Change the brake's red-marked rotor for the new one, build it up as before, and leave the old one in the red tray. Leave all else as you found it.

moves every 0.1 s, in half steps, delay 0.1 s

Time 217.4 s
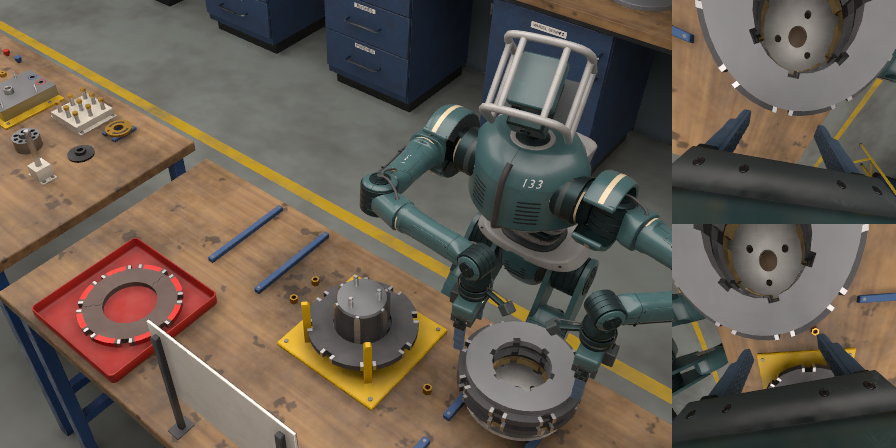C543 R560835521500600501447500415089e513784580 L613835488500600500553500585089e686787503

R518530491 L483530511
R519510489 L481510513
R517498489 L483498511
R519478489 L483478511500500502500
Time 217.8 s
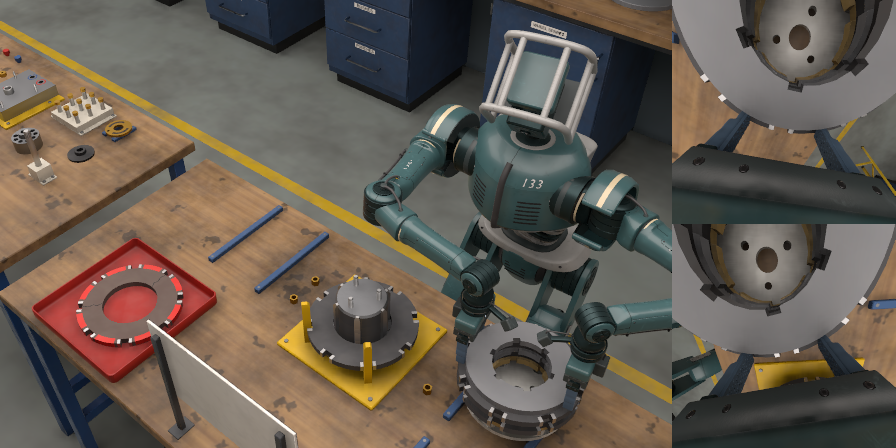C543 R562841520498600501447500415089e516785578 L611840489501600500553500585090e684788502

R520452491 L481452513
R512420499 L471422518
R498406508 L455408524502502506500
R473422521496504492500 L430424538502504506500e440468471
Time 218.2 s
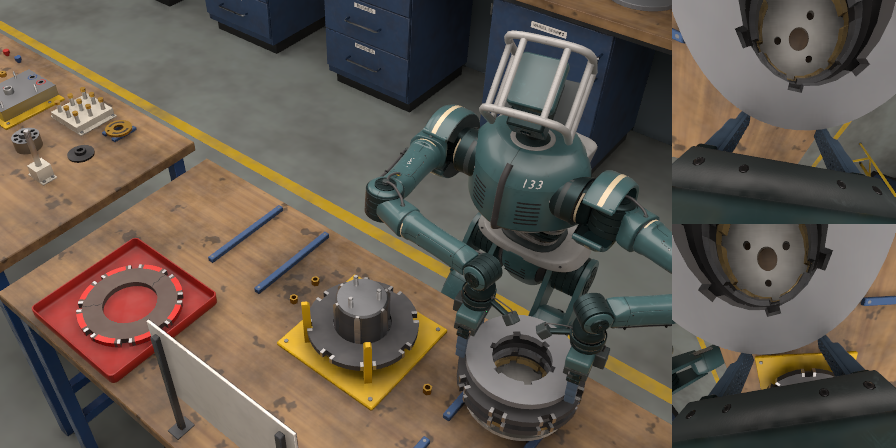C543 R560830520497600502447500415090e515778579 L609830490503600499552500585090e680785500

R452448537496506492500 L407448549502506506500e422464466
R438470545496506492500 L393470558e410468467
R436484548496506492500 L389486560502506508500
R436490548496506492500 L389492560502506508500
